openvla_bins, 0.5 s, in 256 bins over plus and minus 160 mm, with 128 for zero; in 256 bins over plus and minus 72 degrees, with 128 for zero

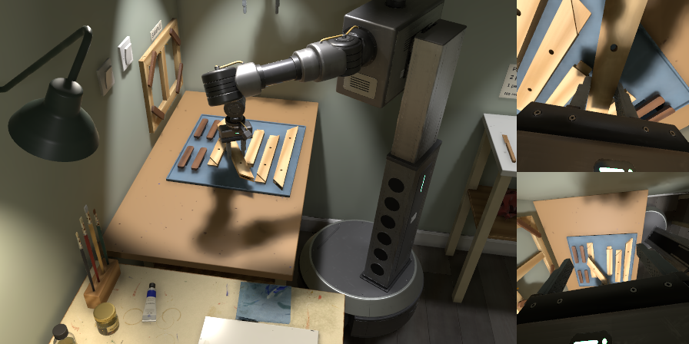R 10 -615 1931, -1 78 62, 100 2 -1, 110. L -80 -64 1836, -1 79 62, -96 18 -23, 39. Base. Camera 1163, 1 -79 -62

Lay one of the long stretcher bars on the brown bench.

128 128 128 128 128 128 255 141 174 71 128 78 89 69 128 128 128
